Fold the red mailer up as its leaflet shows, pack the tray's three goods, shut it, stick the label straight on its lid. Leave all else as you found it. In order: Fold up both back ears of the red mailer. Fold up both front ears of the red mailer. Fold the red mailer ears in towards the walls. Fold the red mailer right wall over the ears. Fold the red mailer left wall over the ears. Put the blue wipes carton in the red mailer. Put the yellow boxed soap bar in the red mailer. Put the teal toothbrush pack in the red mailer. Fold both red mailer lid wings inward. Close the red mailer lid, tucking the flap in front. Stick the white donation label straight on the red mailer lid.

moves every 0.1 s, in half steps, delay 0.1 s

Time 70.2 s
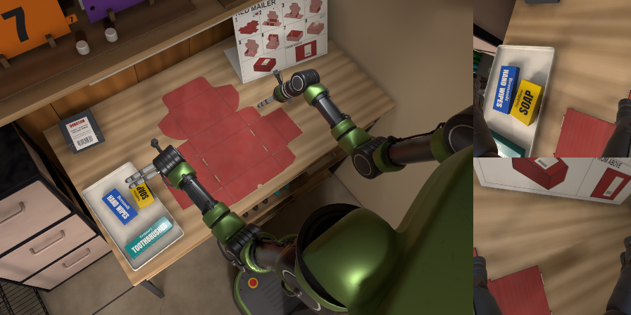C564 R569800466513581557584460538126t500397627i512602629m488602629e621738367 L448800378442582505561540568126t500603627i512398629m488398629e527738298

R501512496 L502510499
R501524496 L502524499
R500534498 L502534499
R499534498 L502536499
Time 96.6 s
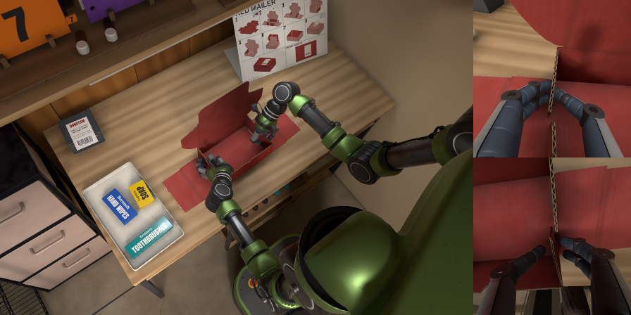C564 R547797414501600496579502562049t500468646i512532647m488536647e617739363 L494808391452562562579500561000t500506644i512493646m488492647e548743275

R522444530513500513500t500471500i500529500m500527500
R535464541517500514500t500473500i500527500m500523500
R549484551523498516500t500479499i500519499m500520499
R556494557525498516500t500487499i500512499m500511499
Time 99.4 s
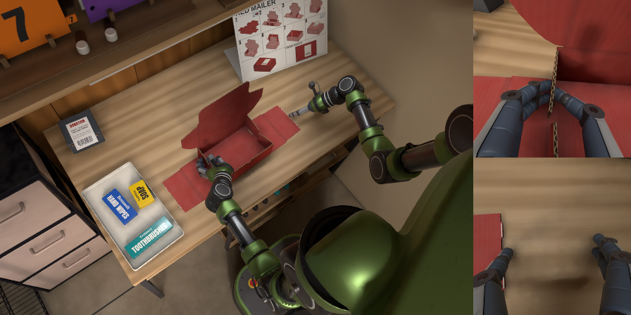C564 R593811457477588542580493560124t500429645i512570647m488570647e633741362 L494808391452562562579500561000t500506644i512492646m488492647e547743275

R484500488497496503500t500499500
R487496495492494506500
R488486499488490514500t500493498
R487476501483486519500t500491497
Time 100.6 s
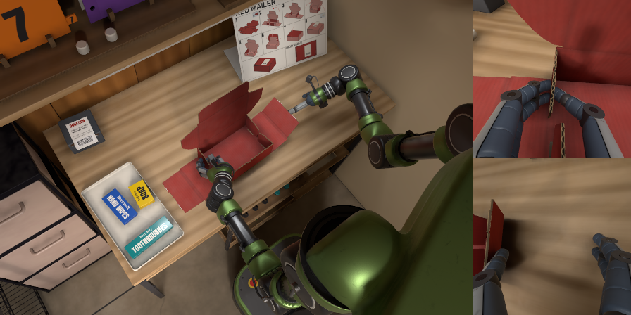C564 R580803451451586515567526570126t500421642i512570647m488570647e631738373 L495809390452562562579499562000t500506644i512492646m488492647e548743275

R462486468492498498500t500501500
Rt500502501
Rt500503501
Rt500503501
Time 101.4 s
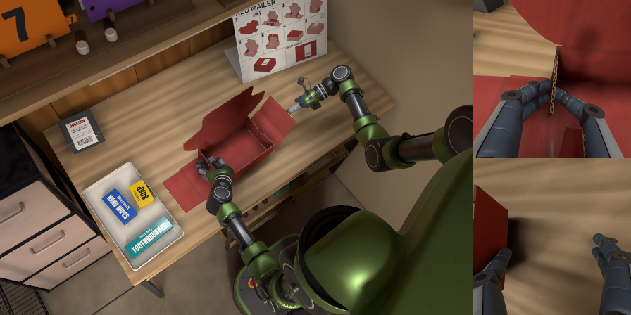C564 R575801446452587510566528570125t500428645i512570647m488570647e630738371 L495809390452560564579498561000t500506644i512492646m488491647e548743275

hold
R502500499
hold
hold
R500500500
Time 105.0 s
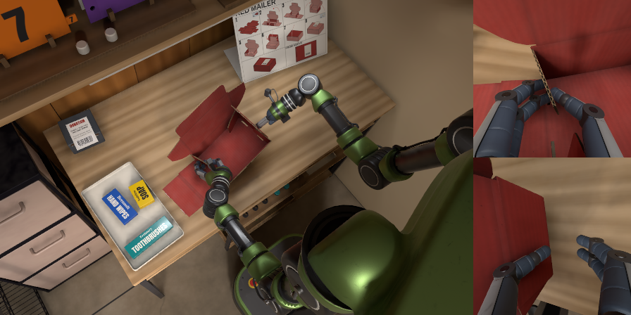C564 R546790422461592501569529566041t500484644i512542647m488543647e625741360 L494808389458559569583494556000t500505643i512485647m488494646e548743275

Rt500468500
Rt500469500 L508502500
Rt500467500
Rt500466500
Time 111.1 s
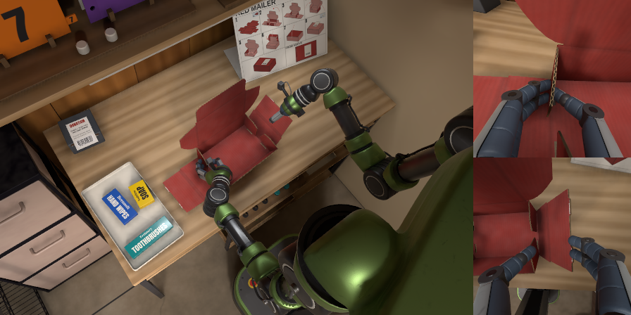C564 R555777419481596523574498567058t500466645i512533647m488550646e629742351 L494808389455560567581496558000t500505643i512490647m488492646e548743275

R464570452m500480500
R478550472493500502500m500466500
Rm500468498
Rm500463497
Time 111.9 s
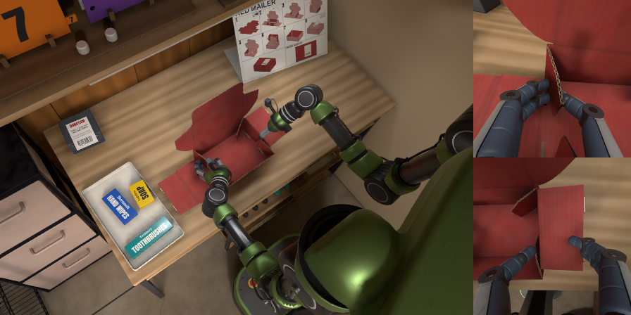C564 R551786414484596521574498567058t500466645i512533646m488550647e629743349 L493808389456560567582496558000t500506644i512489648m488492646e548743275

Rm500451488
Rm500451486
Rm500450485
Rm500451485
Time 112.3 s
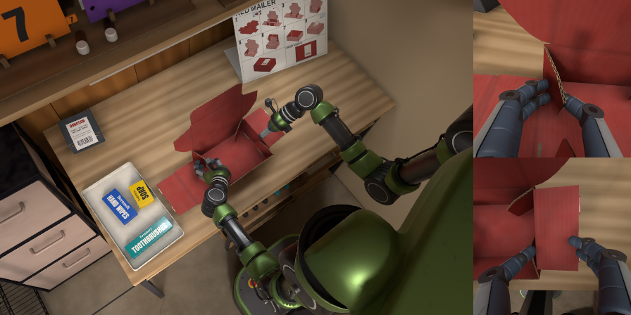C564 R551786414484596521575498566055t500466645i512533646m488543647e629743349 L493808389455560567581496558000t500506644i512487648m488492646e548743275

R495500497m500452485
R501498504 Li500527487m500522489
R509494513
R516490520
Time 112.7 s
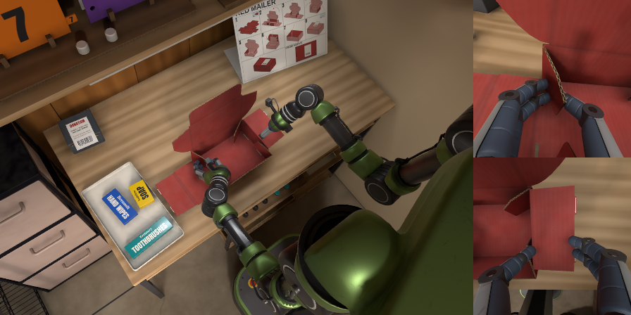C564 R552786415484596521575498566051t500466645i512533646m488536647e629743349 L493808389455560566581496559000t500506644i512487648m488492646e548743275

R521482524
R521472524
R518462519m500474489
R509452506m500484493
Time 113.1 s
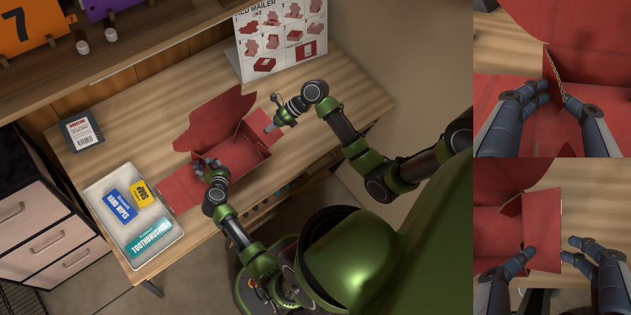C564 R556782418483596520574499567039t500466645i512533646m488511640e629743351 L493808389455560566581496559000t500506644i512487648m488492646e548743275

R499450496m500495499
R496462493m500502503 Li500523489
Rm500514507
Rm500525509
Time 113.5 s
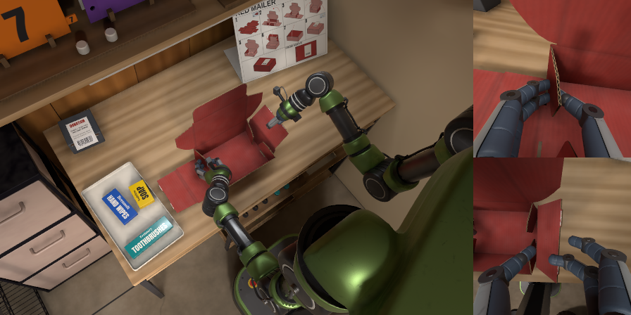C564 R556775418482596520574500567035t500466645i512533646m488502637e629742351 L494808389456561566581496558000t500506644i512490647m488492646e548743275

Rm500527508
Rm500521505
hold
hold
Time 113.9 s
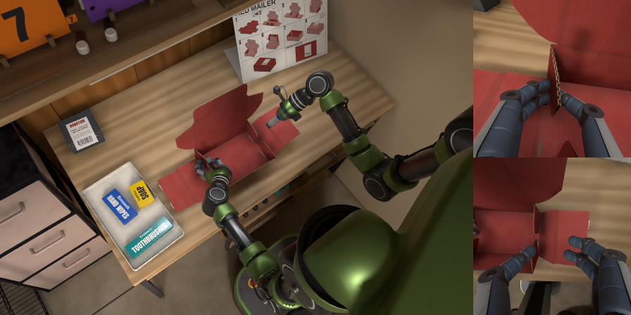C564 R556775418482596520574500567048t500466645i512533646m488530646e629742351 L494808389456561566581496558000t500506644i512490647m488492646e548743275

hold
R502498500
hold
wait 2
R485518461498510500500
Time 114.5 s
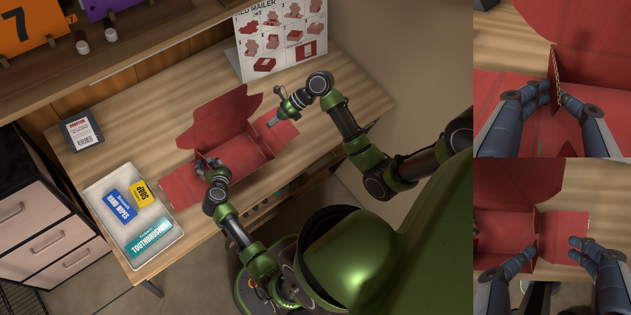C564 R556775418482596520574500567050t500466645i512533646m488532647e629742352 L494808389456561566581496558000t500506644i512490647m488492646e548743275

R471540425497520497500
R464566409497522497500
R469576423499518498500
R483558453498512500500 Li500521490m500522488
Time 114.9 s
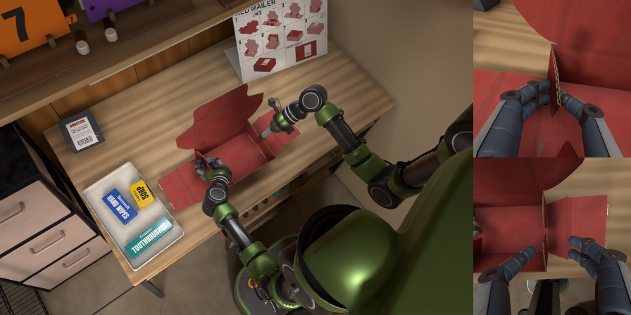C564 R551784406486597520581500559050t500466645i512533646m488532647e633743344 L494808389456561566581496558000t500506644i512491647m488492646e548743275

R493532478
hold
hold
hold
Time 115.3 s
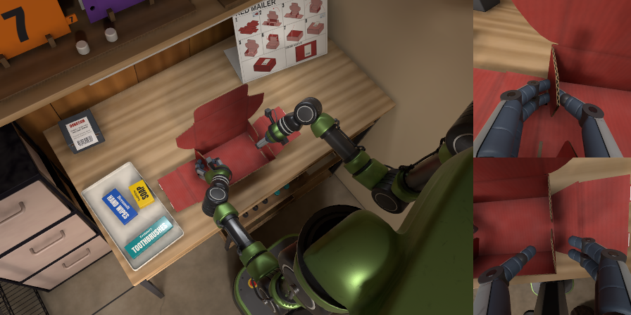C564 R550788403486597520583500556050t500466645i512533646m488532647e634743343 L494808389456561566581496558000t500505644i512490647m488492646e548743275

hold
R500512498t500505500i500496500m500495500
R500528498502500500500
R501540496t500505500i500496500m500495500
R503542497502502500500t500505500i500496500m500495500
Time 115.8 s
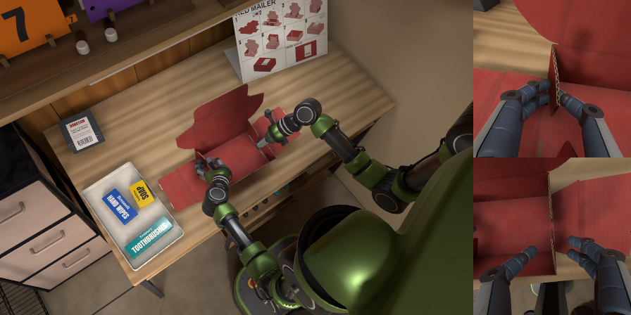C564 R550791403486597520583500556043t500470645i512530646m488529647e634743343 L494808389456561566581496558000t500505644i512490647m488492646e548743275

R503542497t500505500i500496500m500495500
R503542497t500505500i500496500m500495500
R500542498501502502500t500505500i500496500m500495500
R500540498t500505500i500496500m500495500
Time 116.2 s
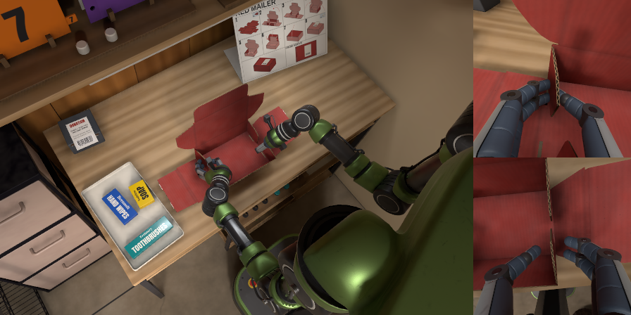C564 R550799403486597521583500555031t500476645i512526646m488523647e635743342 L494808389456561566581496558000t500505644i512490647m488492646e548743275

R500528498t500505500i500496500m500495500
Rt500505500i500496500m500495500
Rt500505500i500496500m500495500
Rt500505500i500496500m500495500
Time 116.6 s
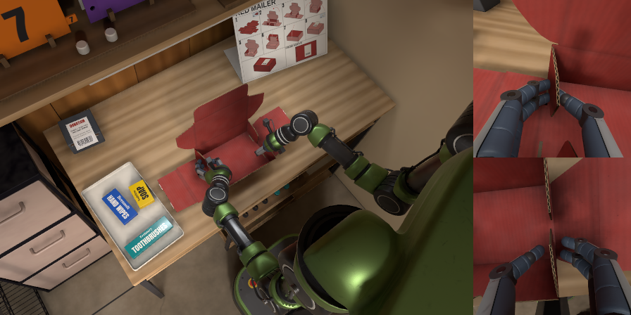C564 R550803403486597521584500555021t500481645i512522646m488518647e635743342 L494808389456561566581496558000t500505644i512490647m488492646e548743275

Rt500505500i500496500m500495500
Rt500505500i500496500m500495500
Rt500505500i500496500m500495500
R502500500499500498500t500505500i500496500m500495500 L502504499502500500500
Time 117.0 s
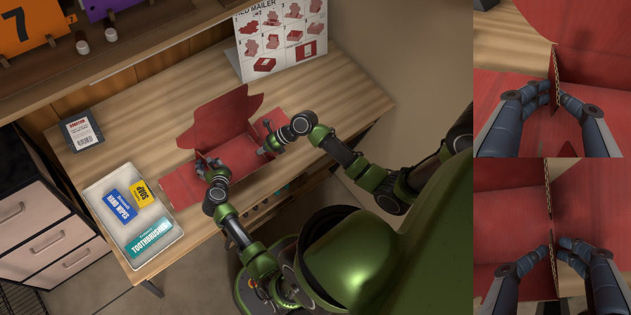C564 R550803403486597521584500555011t500487645i512517646m488512647e635743342 L494808389456561566581496558000t500505644i512490647m488492646e548743275

R499502504493500494500t500505500i500496500m500495500 L500502500499500498500
R496504507486500490500t500505500i500496501m500494500 L496500499495500497500
R493508511479500487500t500501500i500496501m500499500 L494498501491500494500
R492514515473500483500t500499500i500495500 L492496500489500493500i500520491m500523488
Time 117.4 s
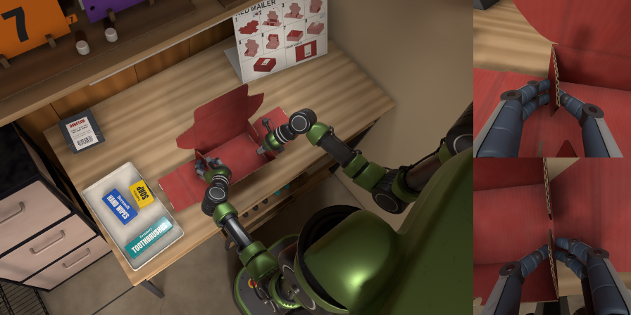C564 R550803403489598516584500555002t500492646i512513647m488509648e632743345 L493808389457563565581496558000t500505644i512491647m488492646e547743275

R490520514472500481500i500494500 L492496500487500493500
R490522514472500481500i500494500m500499499 L490496500487500493500
R493524511474500481500t500501500i500497500m500498499 L490494500488500491500
R496524509477500484500t500512495i500493496m500490496 L490494500490500491500
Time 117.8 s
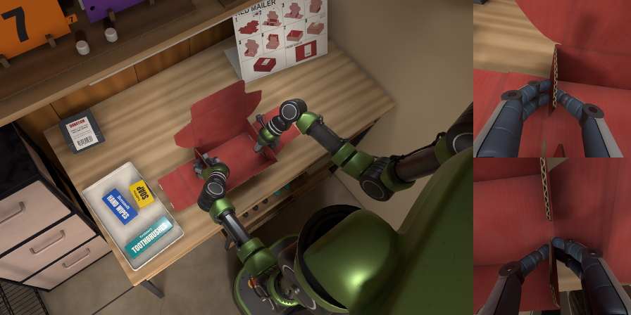C564 R548807406500600500583500555001t500490646i512507647m488509647e622741355 L492807389460569560581497558000t500505644i512492647m488491646e546743277

R497516505t500521489i500487492m500482492
R500508502493500496500t500527483i500481489m500478489 L496500499497498497500t500477485i500518491m500525487
Rt500522486
hold
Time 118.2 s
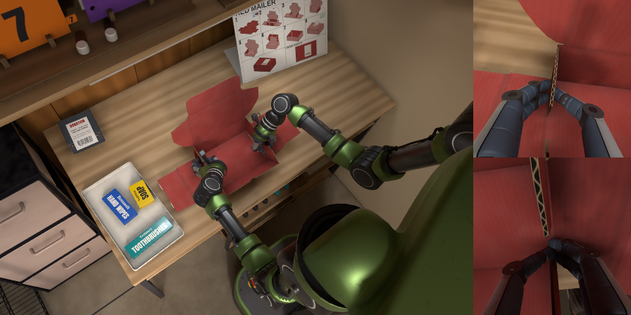C564 R548810407506599491584500555000t500500642i512503644m488502645e618740360 L491807389462572557581497559000t500505643i512492647m488491647e545743278

Rt500518488
hold
Rt500515490i500488493m500487492 L500500498499500498500
R500498500t500500498i500500499m500500498 L498498500495500495500
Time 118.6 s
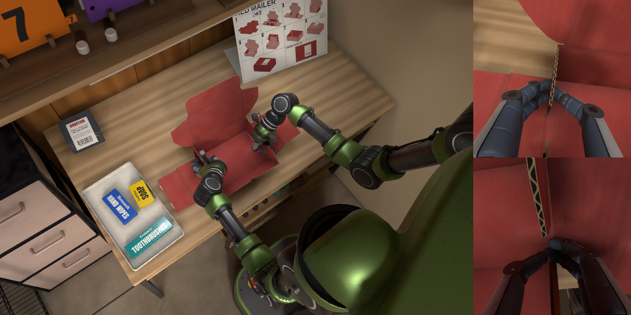C564 R548810407506599491584500555000t500500641i512502644m488502644e618740360 L491807389462573557581497559000t500505643i512492647m488491647e545743278

Rt500483503i500515502m500515502 L498498500493500494500
Rt500477504i500520503m500519503 L498496501491500494500
R503494495509500506500i500519503m500518503 L498496501491500494500
R510486486523500516500i500514502 L497496503490500491500i500517492m500526486
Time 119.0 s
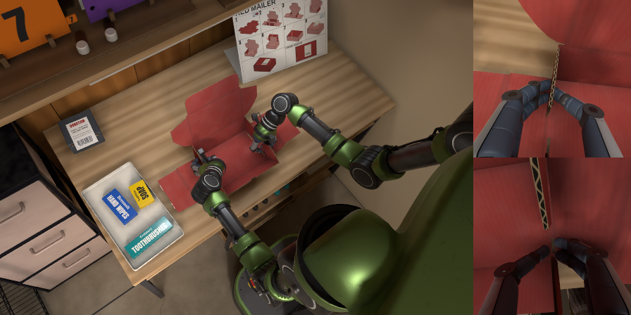C564 R548809407505600492584500555019t500481645i512517646m488517647e619740359 L491806390464577553581497559000t500505643i512492647m488491647e544743280

R515480479537498525500t500496500i500509501
R521476474544498529500 L500498500
R521474474546498532500i500499500 L500500500499498498500
R518474476546498532500t500501500i500496499m500499499
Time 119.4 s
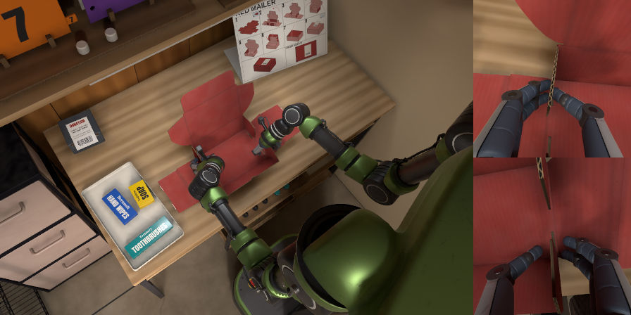C564 R550806404489598515583500556030t500477645i512525647m488522647e632743345 L490806390466579551581497559000t500505643i512492647m488491647e543743282

R518476476546498532500
R518476478546498532500i500497500m500499500 L502500499500500500500
R515480479539500526500
R511488488525500516500
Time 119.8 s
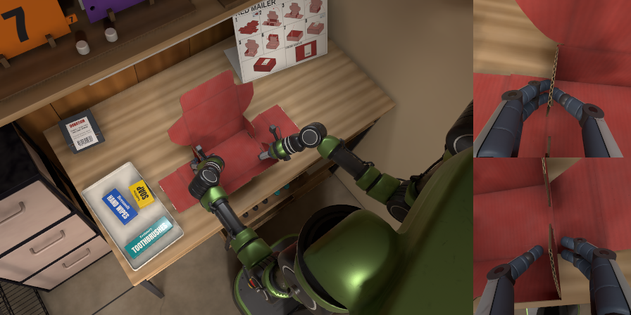C564 R552802400472587540582500557026t500478645i512521647m488521647e647742332 L490806390466579550581497559000t500505643i512492647m488491647e543743282

R505494495
hold
hold
Lt500478487m500526485
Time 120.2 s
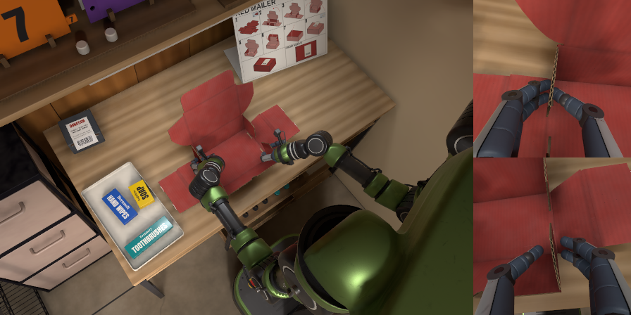C564 R553801400470584544582500557026t500478645i512521647m488521647e649742330 L490806390466580550581497559000t500505643i512492647m488491647e543743282

Rt500503501i500495500m500495500
R503498503501496502500t500504501i500494500
R504496507501492502500t500504500m500494500
R504496507501492502500t500506500i500494500m500494500
Rt500506500i500494500m500494500
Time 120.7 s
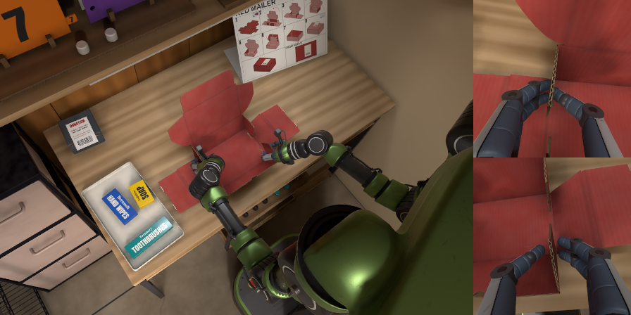C564 R553801401468584544581501559017t500481646i512516647m488516647e649742329 L490806390466579550581497559000t500505643i512492647m488491647e543743282

Rt500505500i500494500m500494500
R500500498t500506500i500494500m500494500
Rt500506500i500494500m500494500
Rt500506500i500494500m500494500
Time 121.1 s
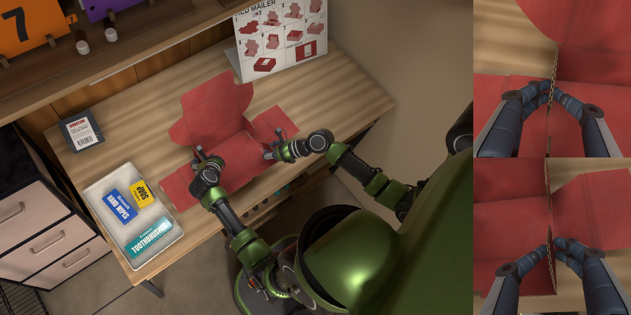C564 R553800401467584543580501560004t500488646i512509647m488509647e649742329 L490806390466579550581497559000t500505643i512492647m488491647e543743282

Rt500506499m500499499
Rt500510495i500492496m500491496
R497500503493500494500t500520488i500485491m500483491
R491502510483500486500t500526482i500478487m500477487
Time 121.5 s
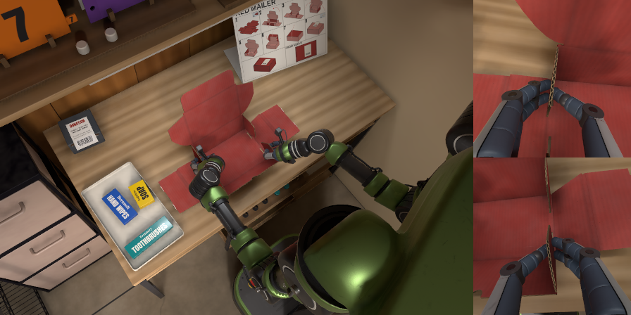C564 R553801401467584543580501560000t500491646i512506647m488508647e648742330 L490806390466579550581497559000t500505643i512492647m488491647e543743282

R488502518474500479500t500525484i500479488
R485504521467500476500m500477488 Lm500527485
R484508523463500473500
R482512522460500470500
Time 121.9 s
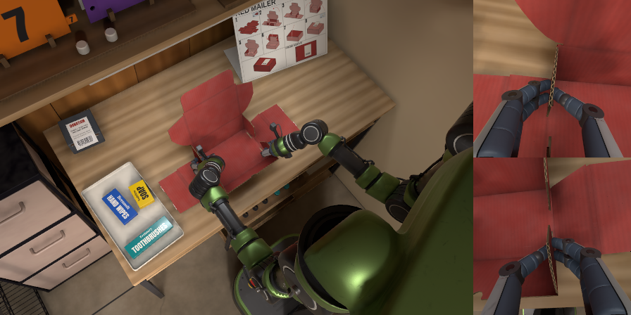C564 R551802404479594527580500560000t500493644i512506646m488507647e638743339 L490806390466579550581497559000t500505643i512492647m488491647e543743282

R483516521462500470500
R485522519463500473500
R488526518465502475500
R490530514469502476500
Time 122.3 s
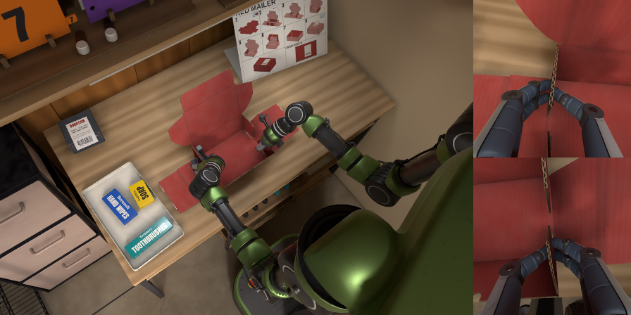C564 R549804408495600506580500560000t500493644i512506646m488507646e625742353 L490806390466579550581497559000t500505643i512492647m488491647e543743282

R492530508474500479500
R495530505479500485500
R498524500486500490500
hold
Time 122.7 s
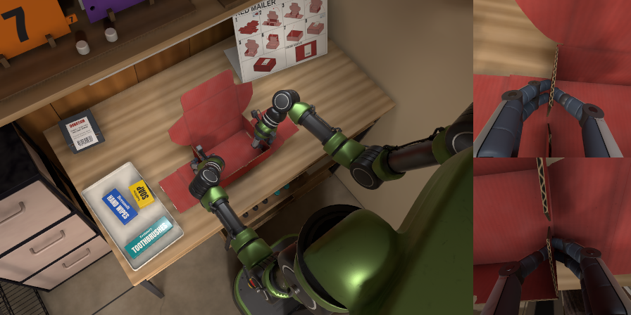C564 R547807409505600494580500560000t500493644i512506646m488507646e617739362 L490806390466579550581497559000t500505643i512492647m488491647e543743282

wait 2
Lm500527484
hold
L502504499505500503500
L507510496516498512500
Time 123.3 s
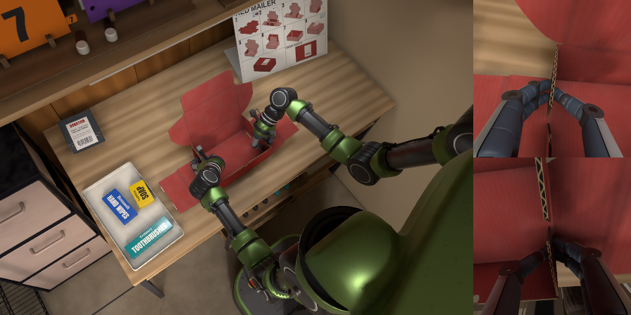C564 R547807409506599492580500560000t500493643i512506646m488507646e616738362 L491806390466579550581497559000t500505643i512492647m488491646e543743282

L510516492524498520500
L513518491529496525500
L511524488525496523500
L511530488
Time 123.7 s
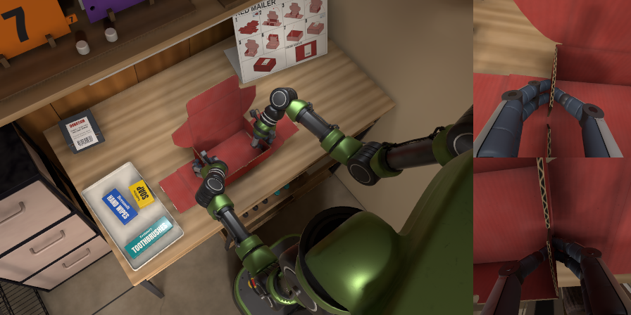C564 R547807409506599492580500560000t500493643i512506646m488507646e616738363 L492808389455566561580499560000t500505643i512491647m488491646e547743276

L509528490
L506526491t500477486i500522488m500522489
hold
hold
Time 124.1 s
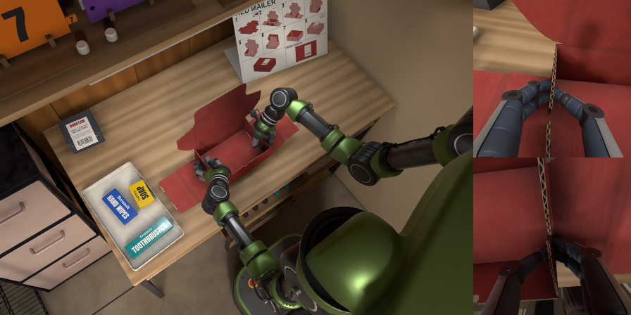C564 R547807409506600492580500560000t500493643i512506646m488507646e616738363 L492809388454565561579499561000t500505643i512492647m488491647e547743276

hold
hold
R499522496t500519490i500484492m500483492
R496524493t500507497i500494498m500494498
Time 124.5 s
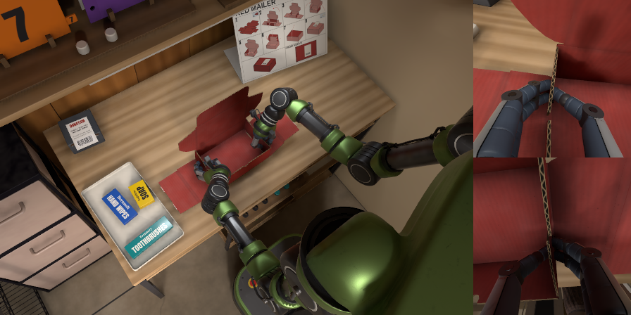C564 R547807409506600492580500560000t500493643i512506646m488507646e616738363 L492809388454565560579499561000t500505643i512492647m488491647e547743276

R494524492t500499500i500501500m500501500
R494518492t500497500i500501500m500501500
R494482499501500504500t500496500i500502499m500502499
R494442507504500507500t500496500i500504500m500502499
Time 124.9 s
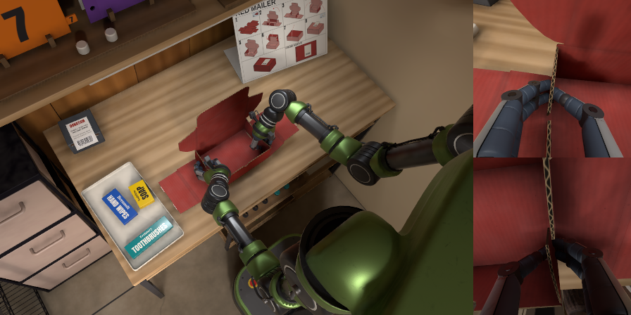C564 R547809409506599492580500560001t500491644i512508646m488511647e616739362 L492809388454566560579499561000t500505643i512492646m488491647e548743275

R501414515507500512500t500486501i500514500m500512499 L505518495509502506500
R507410522511500513500t500478502i500521501m500521500 L505518495511502507500
R517418531515500516500t500472502i500526501m500526501
R528432540517498516500t500471501i500529501m500528501
